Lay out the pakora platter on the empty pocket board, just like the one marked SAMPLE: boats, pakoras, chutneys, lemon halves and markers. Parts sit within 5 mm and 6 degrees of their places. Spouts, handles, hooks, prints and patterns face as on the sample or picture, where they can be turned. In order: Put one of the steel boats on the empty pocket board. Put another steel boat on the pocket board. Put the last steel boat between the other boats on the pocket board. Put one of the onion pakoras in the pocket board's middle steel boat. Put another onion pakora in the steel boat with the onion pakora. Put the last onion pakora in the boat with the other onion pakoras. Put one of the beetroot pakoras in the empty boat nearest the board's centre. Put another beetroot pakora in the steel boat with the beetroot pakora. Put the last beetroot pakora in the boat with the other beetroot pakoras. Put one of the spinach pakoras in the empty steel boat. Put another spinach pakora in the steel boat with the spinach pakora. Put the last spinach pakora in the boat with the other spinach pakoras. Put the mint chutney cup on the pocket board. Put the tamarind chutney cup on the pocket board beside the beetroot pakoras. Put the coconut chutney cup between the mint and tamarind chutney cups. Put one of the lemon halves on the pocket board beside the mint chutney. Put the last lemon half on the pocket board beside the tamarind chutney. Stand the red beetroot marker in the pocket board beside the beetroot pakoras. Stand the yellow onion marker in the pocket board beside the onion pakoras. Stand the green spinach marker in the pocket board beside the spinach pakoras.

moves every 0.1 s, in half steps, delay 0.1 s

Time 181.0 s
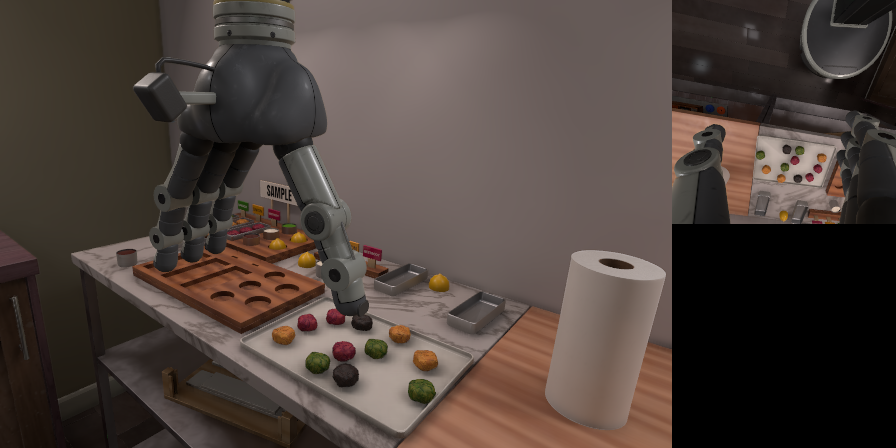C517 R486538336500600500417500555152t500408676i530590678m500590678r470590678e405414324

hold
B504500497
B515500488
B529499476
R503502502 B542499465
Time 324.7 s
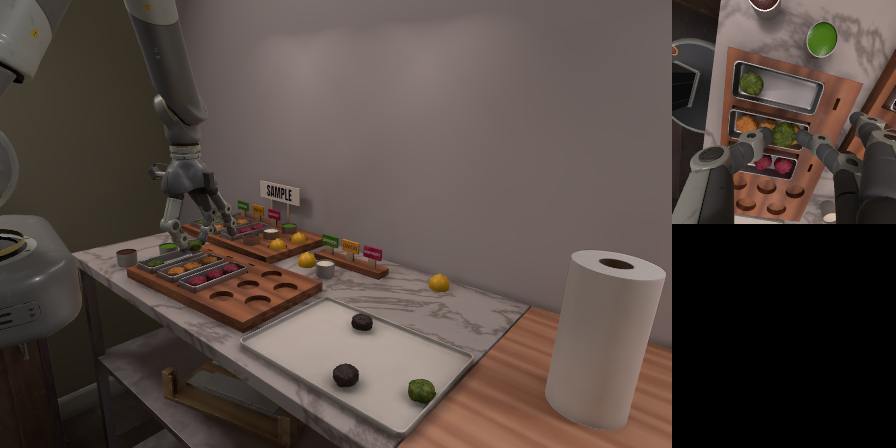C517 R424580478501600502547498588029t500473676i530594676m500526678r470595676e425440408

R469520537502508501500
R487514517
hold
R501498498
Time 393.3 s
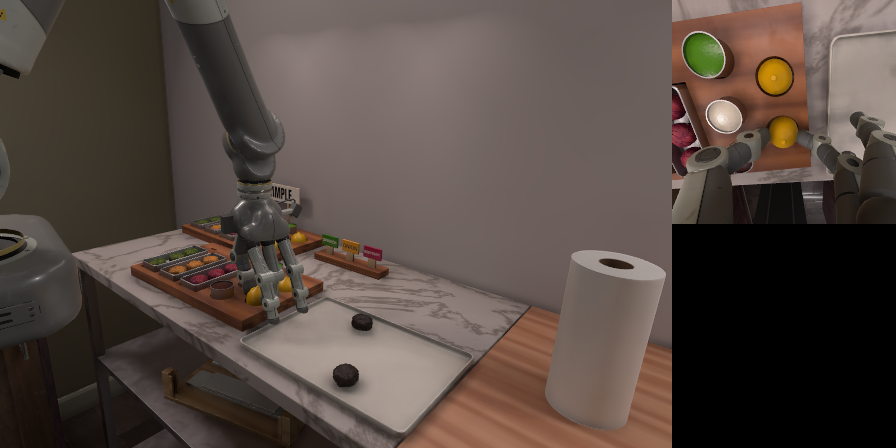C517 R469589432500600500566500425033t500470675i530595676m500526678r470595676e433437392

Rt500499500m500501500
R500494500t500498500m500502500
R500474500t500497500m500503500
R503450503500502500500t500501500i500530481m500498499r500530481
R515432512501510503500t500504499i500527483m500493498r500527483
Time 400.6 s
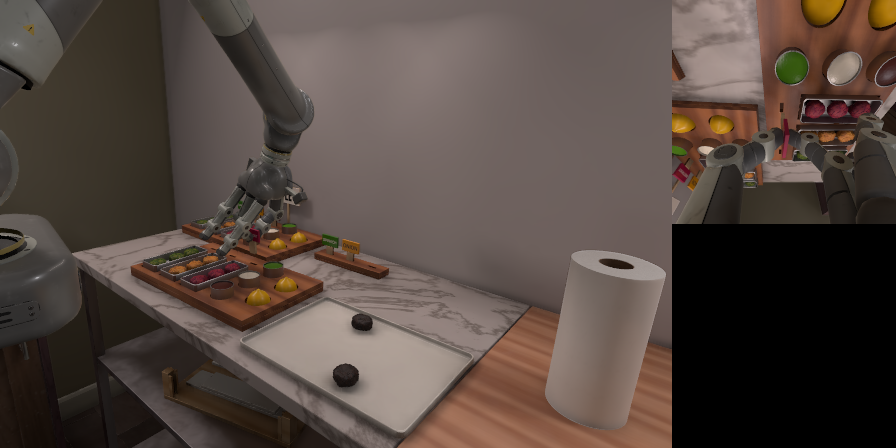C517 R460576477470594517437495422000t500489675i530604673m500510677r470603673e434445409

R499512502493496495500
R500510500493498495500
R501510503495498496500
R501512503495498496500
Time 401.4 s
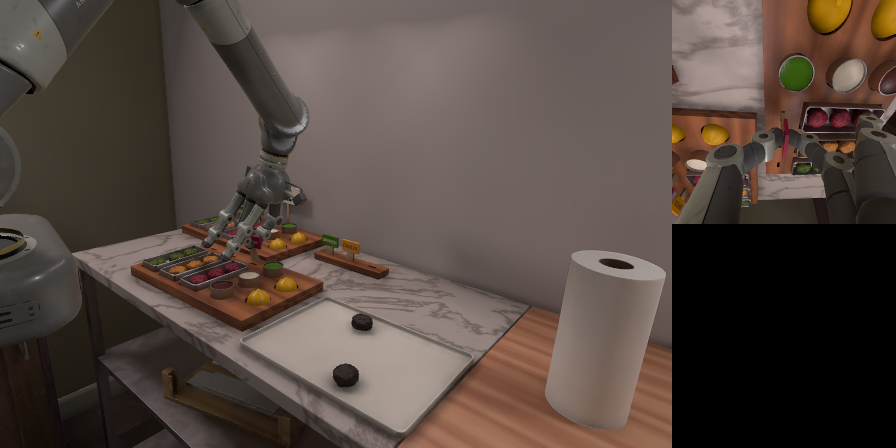C517 R460581478475597507440490420000t500489675i530604673m500510677r470603673e433448415

R497506503503498503500
R497506503505500504500
R497506501505502504500
R500506500504500506500
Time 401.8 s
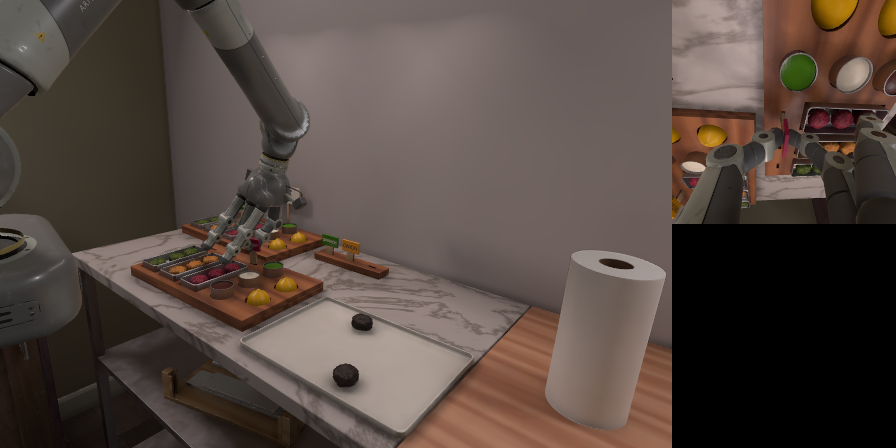C517 R459583478473596508441491420000t500489675i530604673m500510677r470603673e434448415

R503508499504500506500
R506510496504500506500
R504508495504500506500
R506506496506500507500
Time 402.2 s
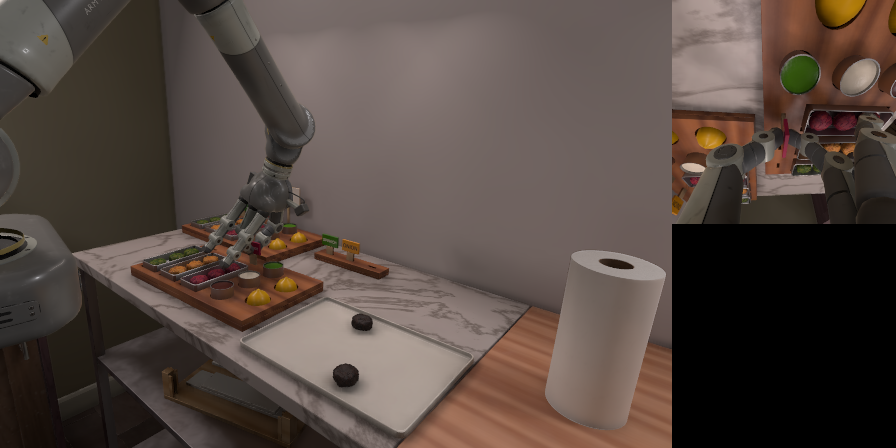C517 R460584478469594511441491420000t500489675i530604673m500510677r470603673e437450414

R503504497
hold
hold
Rt500519491i500503498m500469483r500504497
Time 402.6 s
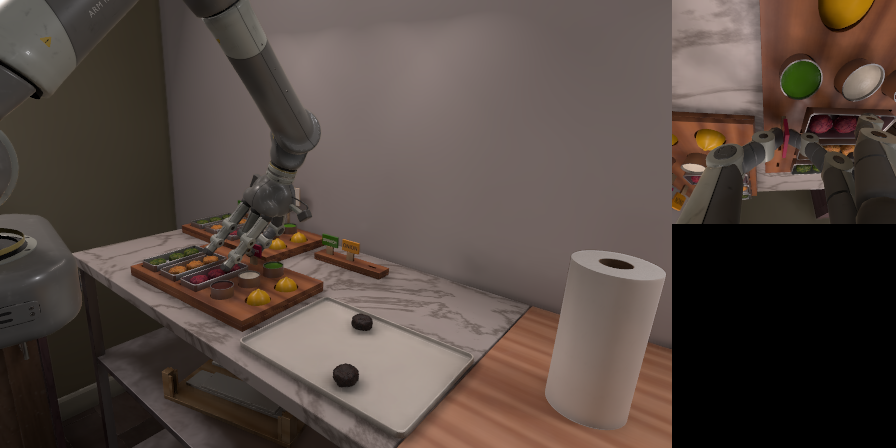C517 R460585477466593514441491419000t500489675i530604673m500510677r470603673e440451413

Rt500507497i500501499m500487495r500502499
Rt500499500i500501500m500501500r500501500
R500498500t500498500m500502500
Rt500497500m500503500
R500496500t500496499i500501500m500503499r500499500
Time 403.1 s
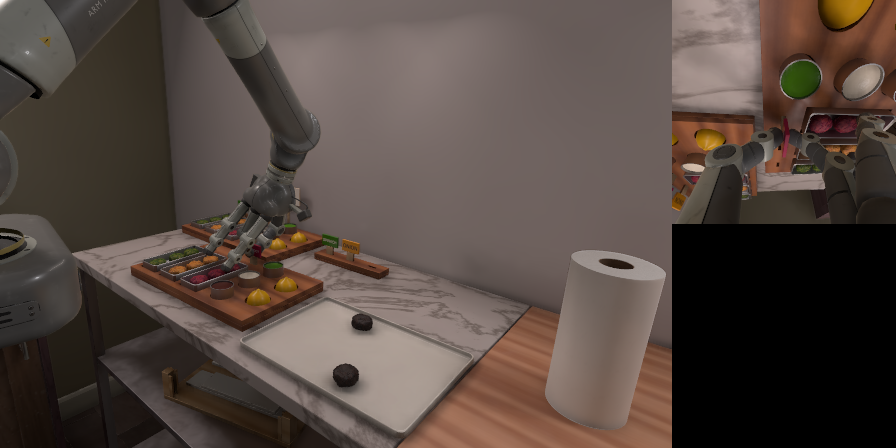C517 R460585477467593514441491419003t500487675i530603673m500513678r470603674e440450413

R500476500t500494500i500510494m500505500r500510494
R504454500i500512492m500504500r500514490e489482479
R528440506t500492501i500508494m500507500r500518487e495486479
R555442512500502500500i500511491e508498490
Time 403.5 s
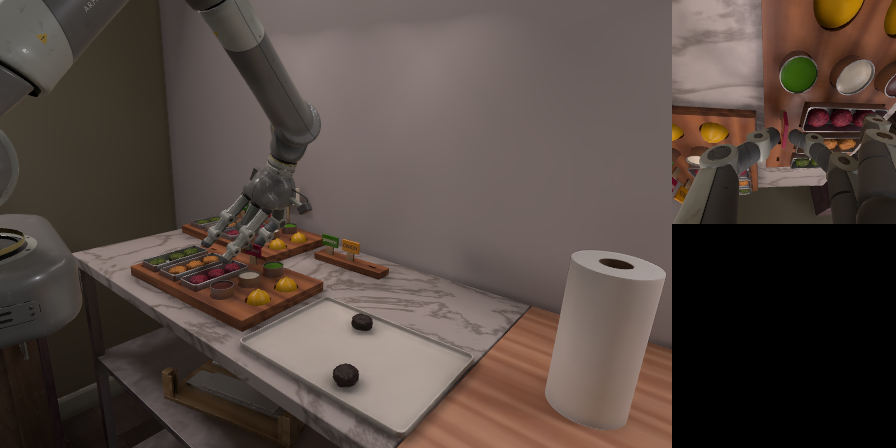C517 R460580477467593514441491419012t500482675i530611669m500517678r470610669e438448411

R580462519501502498500m500504500r500509493
R597486521501502498500i500509492
R604498524501504498500
R603502526503504499500t500499500r500501499
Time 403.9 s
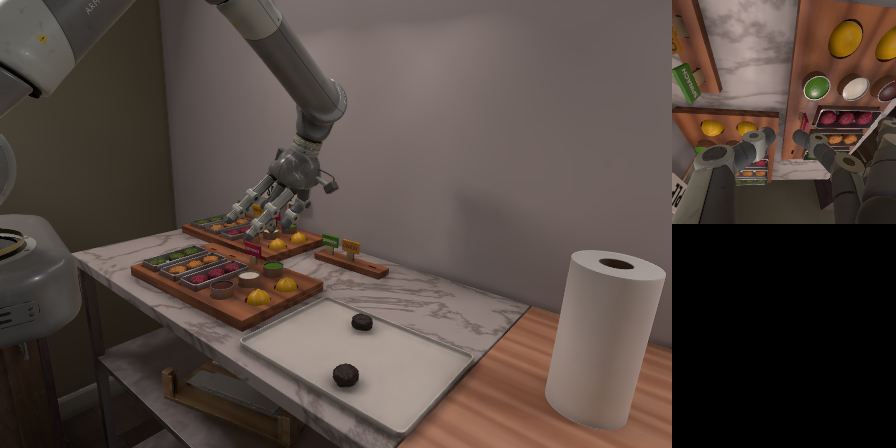C517 R477571481468594515440492420023t500476676i530621660m500522678r470623658e443451411

R602500523503504499500
R602502523r500502498
R600508523503504497500i500501500
R594514522
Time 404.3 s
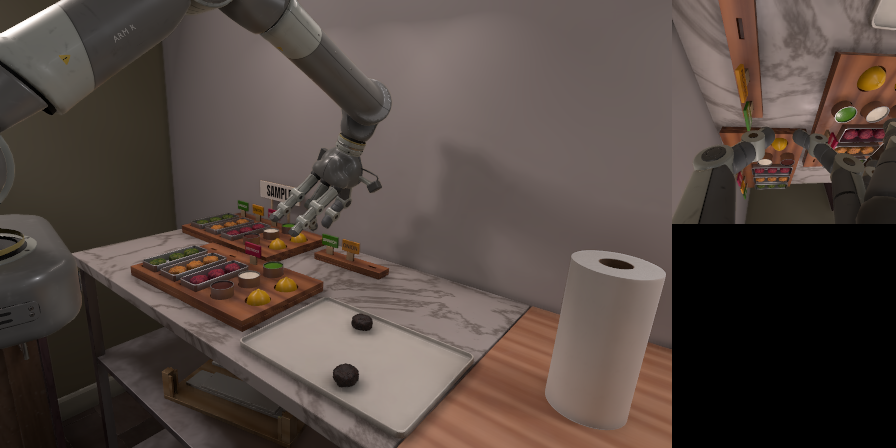C517 R500571487469594516438493422023t500475676i530624657m500522678r470623659e454464417

R567520514r500503497
R540526508501502498500
R515518506
hold
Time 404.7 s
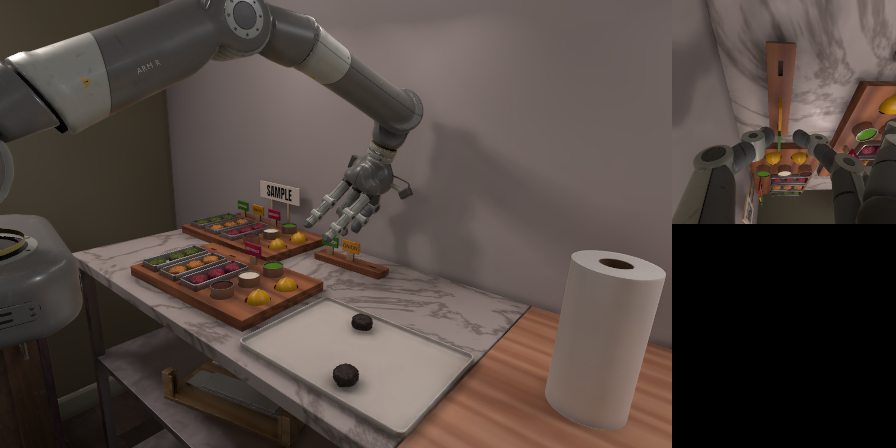C517 R515576490470594517437493423024t500475676i530625657m500522678r470622659e463479420

hold
R500498500
hold
hold
hold
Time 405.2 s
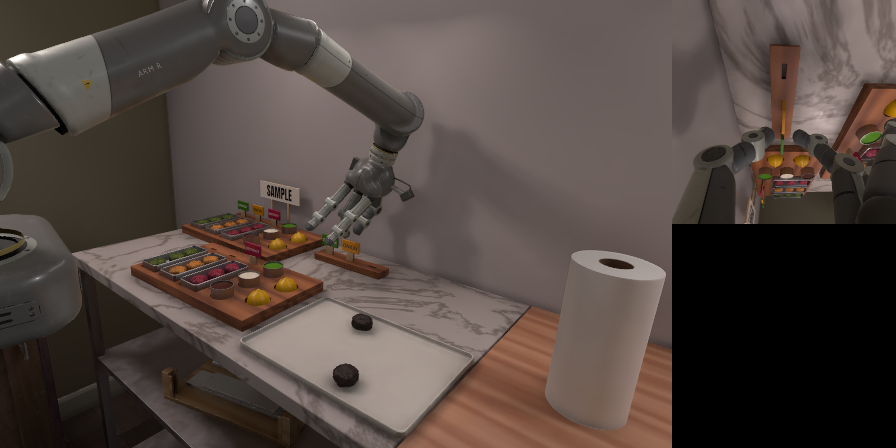C517 R515576490470594517437494423024t500475676i530625657m500522678r470622659e463479420

R500520500503500499500
R500540500
R500546500e513518499
R500540500t500504500m500497500r500502498
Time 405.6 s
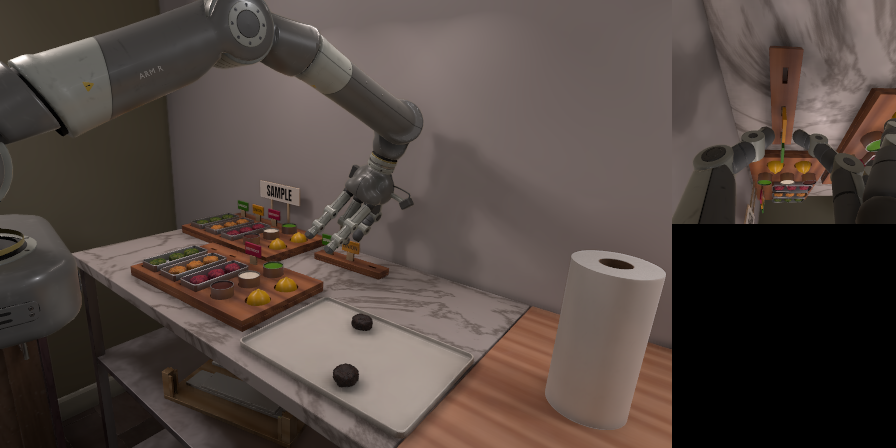C517 R515583491471594518437495423024t500475676i530625657m500522678r470622659e464481420

R501524498t500505500m500496500
Rt500505500m500496500
Rt500505500m500496500r500503497
Rt500505500m500496500
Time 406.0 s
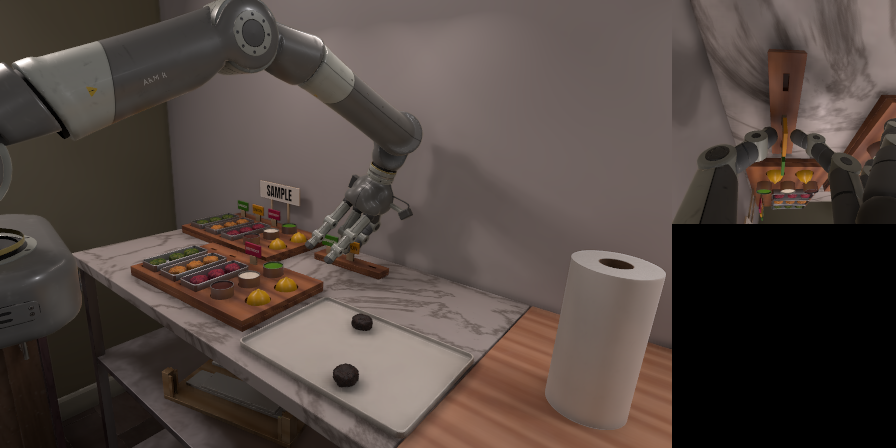C517 R515586490471594518437495423016t500480676i530625657m500518678r470621660e465483420

R500500500t500505500m500496500
Rt500505500m500496500
Rt500505500m500496500
Rt500505500m500496500
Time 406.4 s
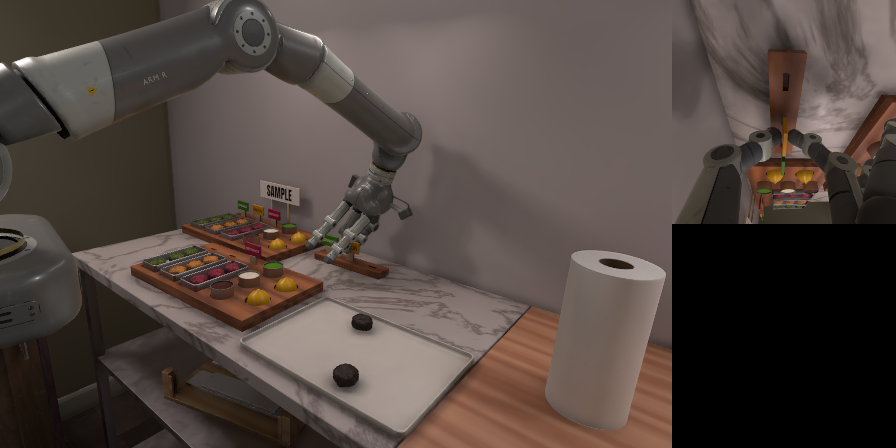C517 R515586490471594518437495423005t500485676i530625657m500514678r470621660e465482420

Rt500505500m500495500
Rt500504498i500499501m500492497r500503497
R500498500t500513493i500496504m500478489r500500499
R500486500t500522488i500493506m500465479r500496503
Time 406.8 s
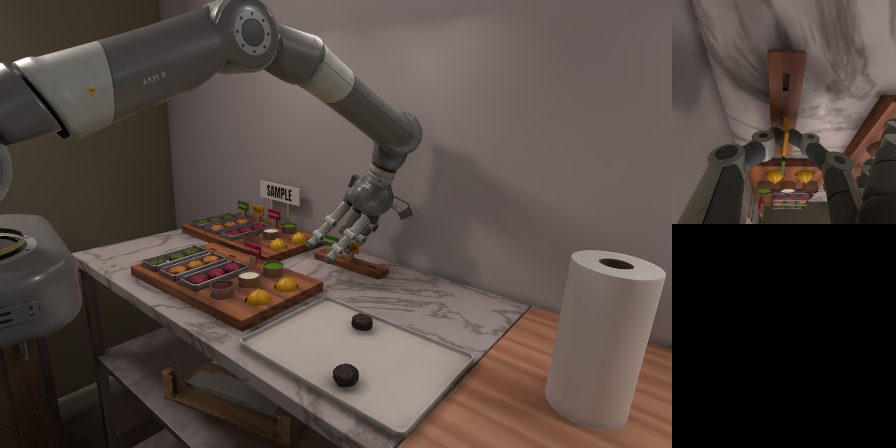C517 R515586490471594518437495423001t500488676i530625657m500512678r470620661e465482420

R498470499t500524486i500492507m500464477r500494505
R494458500t500524487i500492506m500463478r500495504
R483452500i500492506r500496503
R454456498i500492506
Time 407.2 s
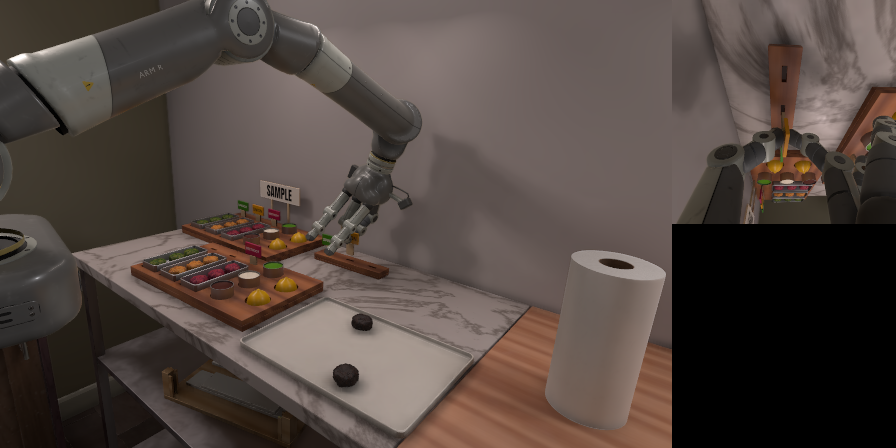C517 R514578490471594519436496423000t500489675i530614666m500511677r470612668e463477419

R424462497i500492505m500463478r500497502
R406476499
R401490497
R399498496i500495503r500499501
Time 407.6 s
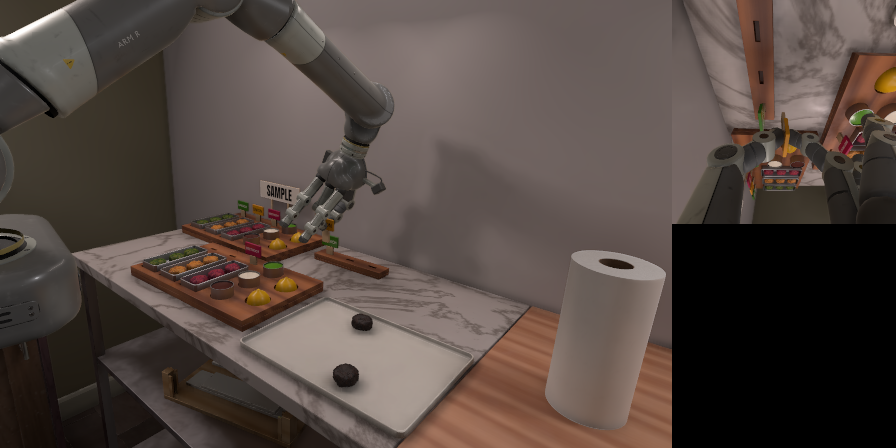C517 R497573490471594519436496423000t500489675i530606671m500511677r470609670e454465417

R399500496499498502500i500494503r500498501
R398500498t500523488r500499500
R399500496
R399500496i500496502e456464486
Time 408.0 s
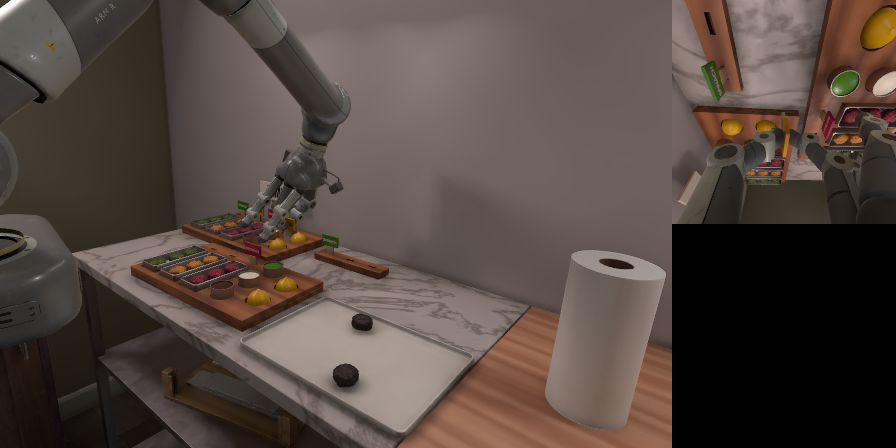C517 R472573489471594519437496423000t500489675i530600674m500511677r470603674e440451414

R401500497e459468485
R403502498e459472489
R410506496
R433514496
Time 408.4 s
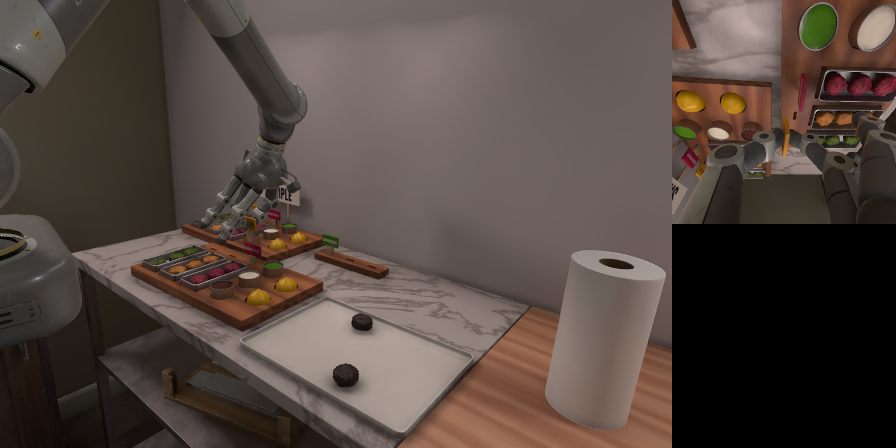C517 R453573489471594519437496423000t500489675i530597676m500511677r470602674e433446412

R460518500500498500500
R483514500
hold
hold
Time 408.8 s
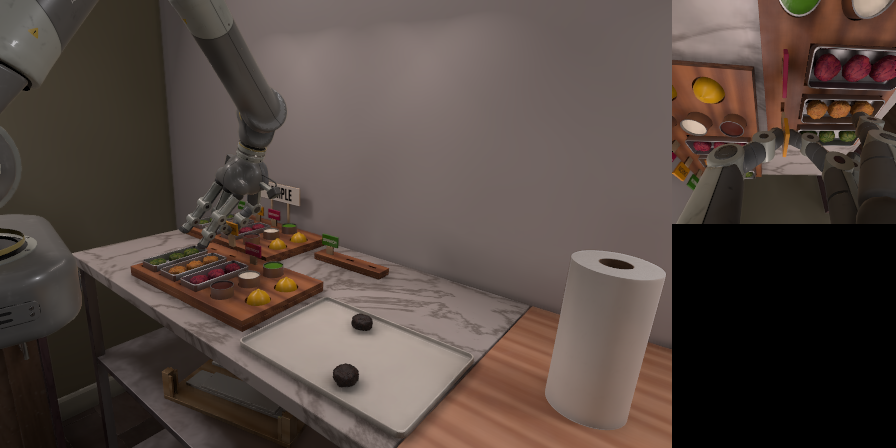C517 R445576488471594518437496422000t500489675i530597676m500511677r470602674e429444412

R502498501
hold
hold
hold
R500502500498500499500
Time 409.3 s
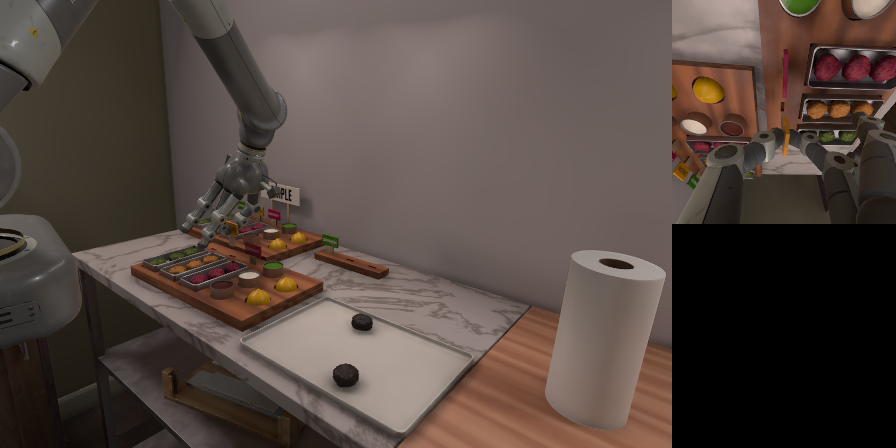C517 R445576488471594518437496422000t500489675i530597676m500511677r470602674e429445412

R500508500494498498500
R501510503493498497500
R500512504494498498500
R499510504495498496500
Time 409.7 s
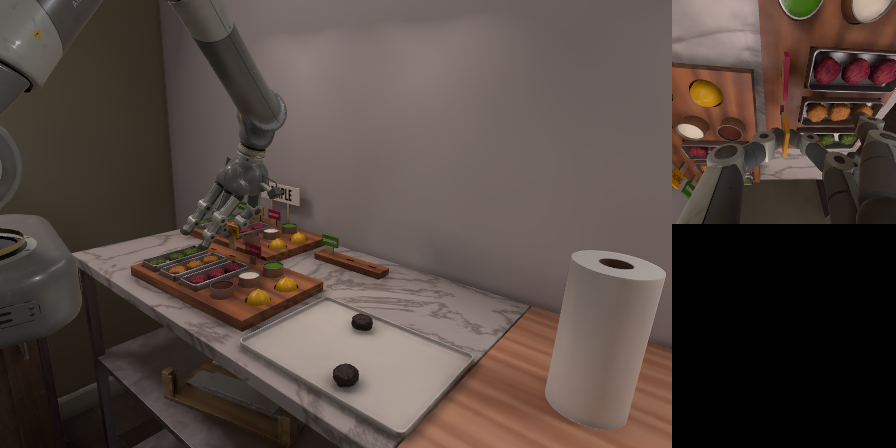C517 R446578489472595514438494422000t500489675i530597676m500511677r470602674e429446414

R500510500493498495500
R502510501493498497500
R501512503494498498500
R500510504495498496500
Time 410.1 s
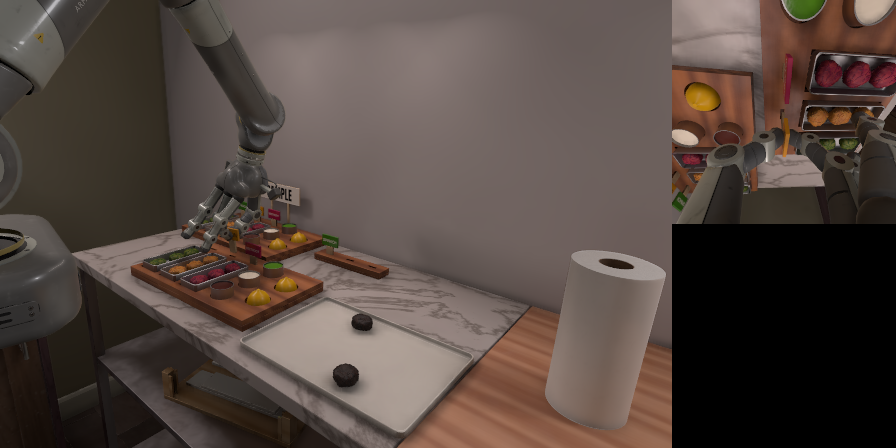C517 R446580489474596509439491421000t500489675i530597676m500511677r470602674e428448418

R497508503498498499500
R495508502501500503500
R499506502502500505500
R497506501502500505500
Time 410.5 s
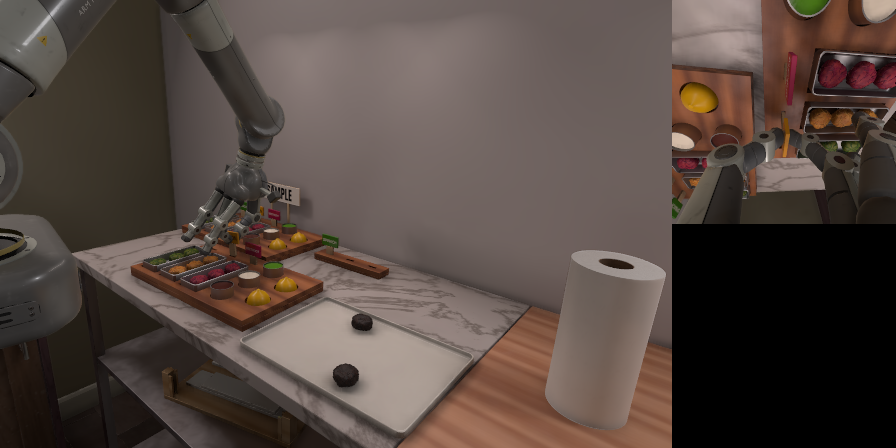C517 R445582490473596508440490421000t500489675i530597676m500511677r470602674e428449419

R497506501505500504500
R500506500505500504500
R503506497504500506500
R505508498506500507500
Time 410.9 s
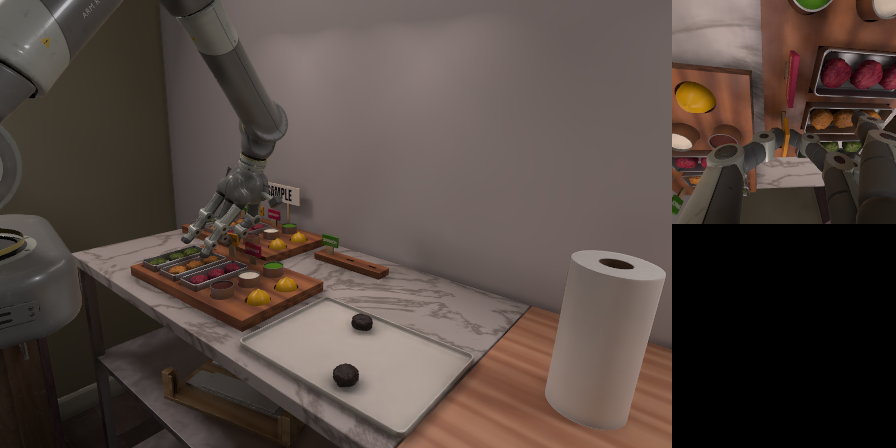C517 R445584490470595511440490420000t500489675i530597676m500511677r470602674e431450419

R506508496506500507500
R504508495504500506500
hold
hold
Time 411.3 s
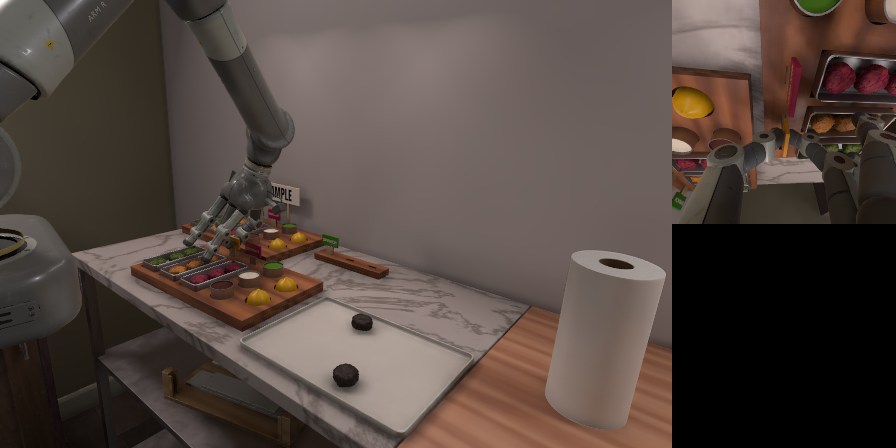C517 R446585489466593514441490420000t500490675i530597676m500511677r470602674e434451418

hold
Rt500516492i500499500m500473485r500504497
R500498500t500505498m500491497r500502499
Rt500499500i500501500m500501500r500501500
Rt500498500i500501500m500502500
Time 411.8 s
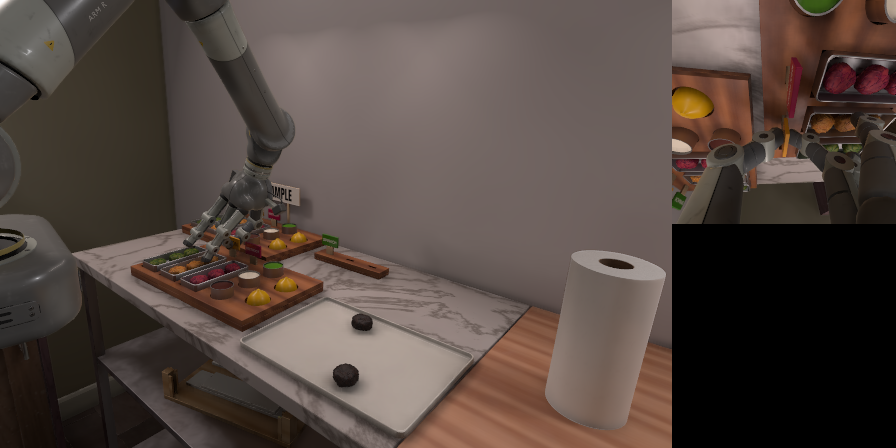C517 R446585489466593514441491420000t500488675i530595676m500512678r470601675e434451418

Rt500497500m500503500
R500494500t500495500i500501499m500503500r500502499
R500474500t500493500i500514492m500505500r500512492
R506454500i500520487m500504500
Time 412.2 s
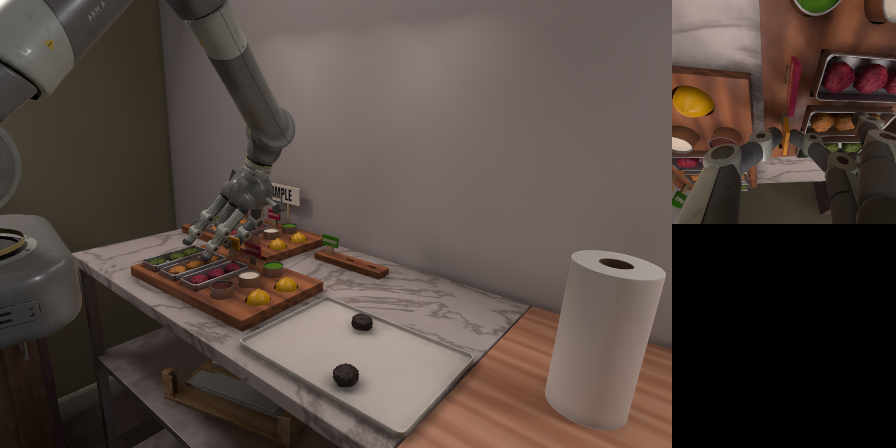C517 R446584489466593514441490420008t500485675i530597675m500515678r470604673e434451418

R530442505t500492500i500521486m500506500r500515489
R560444512501502498500i500515489r500510492
R585464517i500509493r500507495
R600484518500502500500i500505496m500502500r500507494e546532509
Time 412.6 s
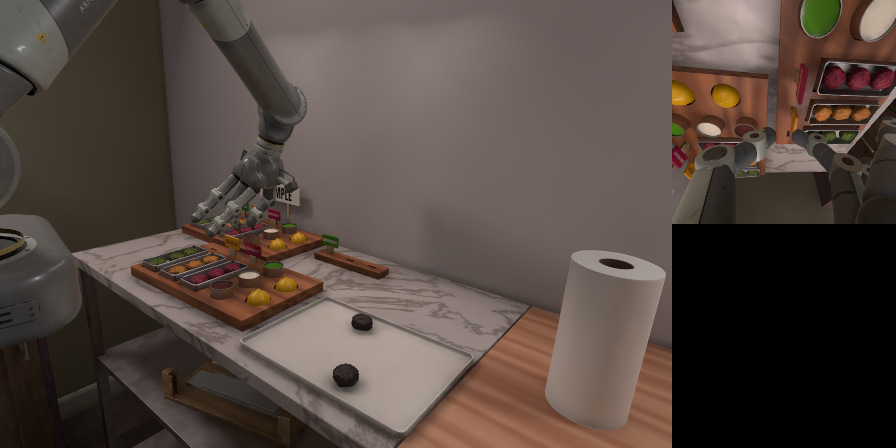C517 R455572491467593515440492420021t500477675i530621660m500521678r470617663e433448415

R607498521501502498500r500507494
R607502521
R606502520503502499500
R606502520503504497500
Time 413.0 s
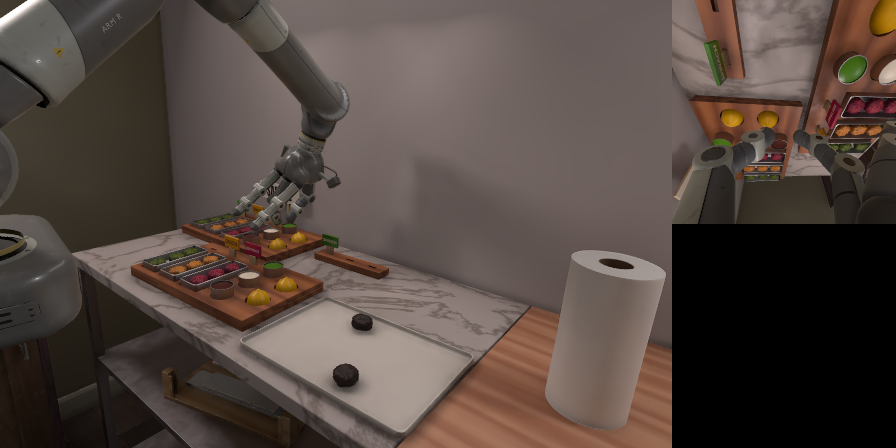C517 R478571495468593515439492421024t500476675i530625657m500523678r470624657e443457418

R604506520
R596512519501502496500
R572524514
R540528508503502499500
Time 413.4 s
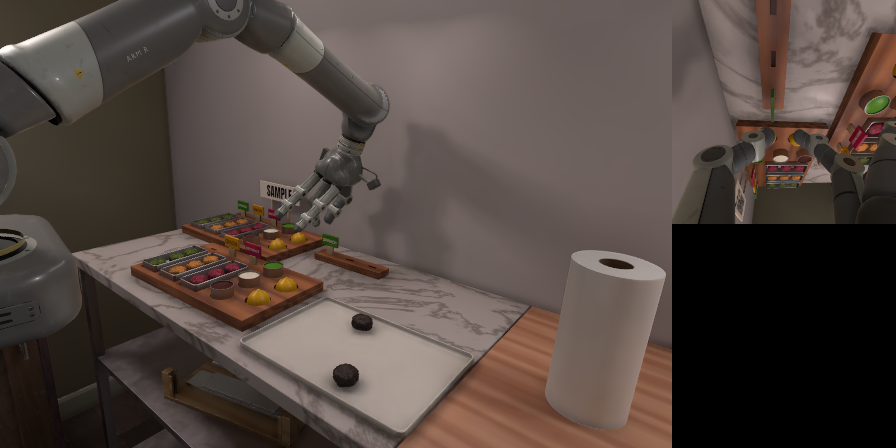C517 R501574500469594516438493422024t500476675i530624657m500523678r470625657e456474424

R516516504
R504504501501502498500
hold
hold
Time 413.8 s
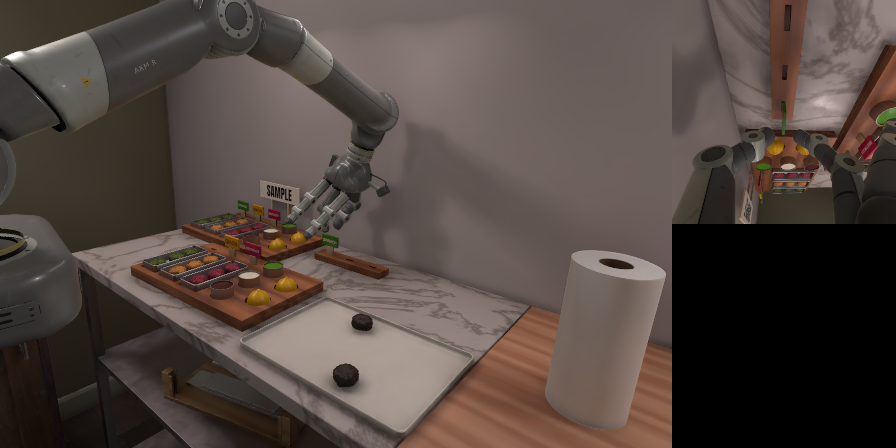C517 R503577500470594517437494423024t500476675i530624657m500523678r470625657e458477424

hold
R500520500
R498540499503500499500
R499546497
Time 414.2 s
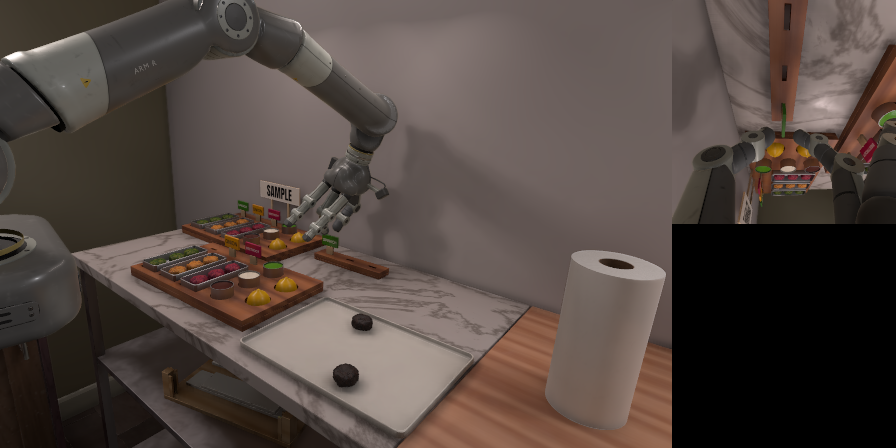C517 R503580500470594517437494423024t500476675i530624657m500523678r470625657e458477424

R499538497t500503500m500496500
R500522500t500504500m500495500
R500508500
Rt500504500m500495500
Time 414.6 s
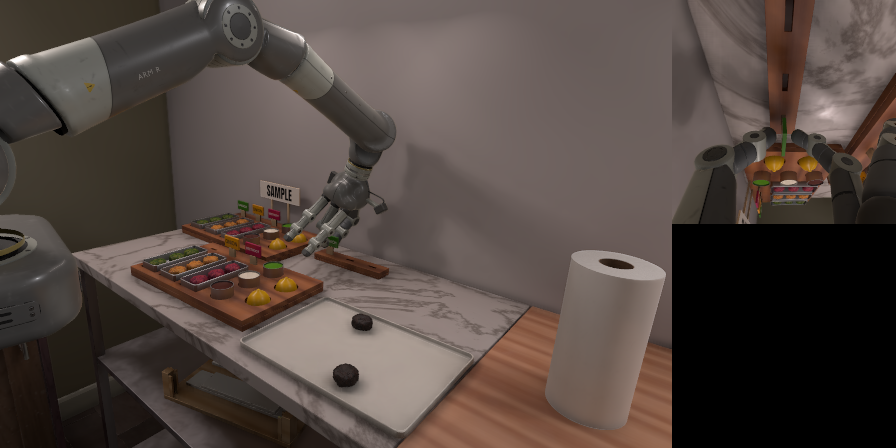C517 R503586500471594518437495423017t500479675i530624657m500519678r470625657e459480425

R500500500t500504500m500495500
Rt500504501m500495500
Rt500504501m500495500
Rt500504500m500495500
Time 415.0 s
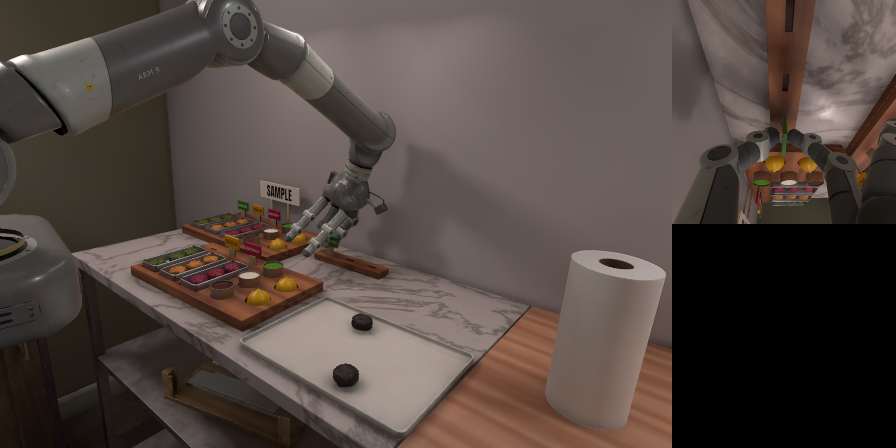C517 R503586500471594518437495423007t500483676i530624657m500513678r470625657e459480425

Rt500505500m500495500
Rt500505500m500495500
Rt500504498m500493497
R500498500t500513493i500497503m500478488r500497503
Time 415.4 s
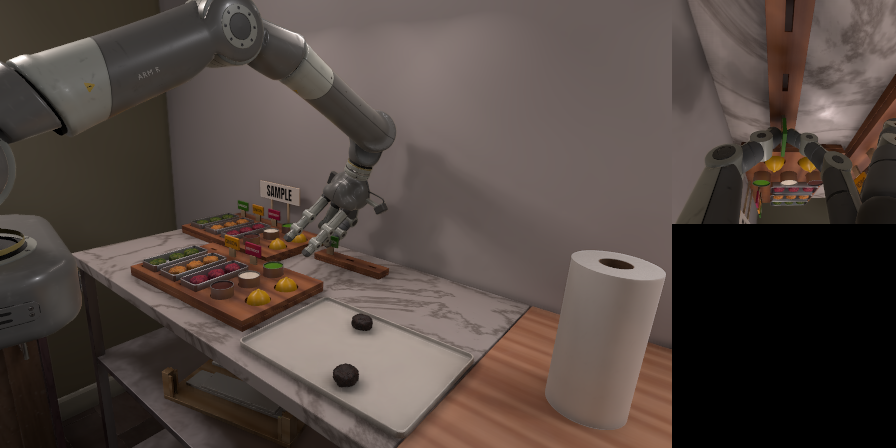C517 R503586500471594518437495423002t500486676i530624657m500511679r470625657e459480425

R500484500t500522488i500493506m500466479r500493506
R498468499t500524487i500491508m500463477r500492507e500484489
R494452498t500524487i500492506r500492506
R485444499i500491506r500492506
